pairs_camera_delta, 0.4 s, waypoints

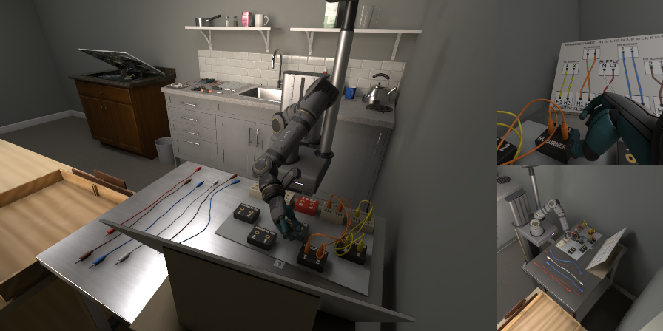R 126 179 620, 61 78 -10, -45 24 -86, 12, tips 14 22 91, 14 57 92, 5 36 62. Base. Camera 621, 1 -87 -49

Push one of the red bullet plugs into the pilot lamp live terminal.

position x=-2 y=-5 z=-3 rotation rx=+0.1 ry=+0.0 rz=-0.1 grip=-1 thumb thumb_x=+0 thumb_y=+0 thumb_z=+0 index index_x=+0 index_y=+0 index_z=+0 middle middle_x=+0 middle_y=+1 middle_z=-1 | base forward=+1 left=+0 turn_left=+0.0
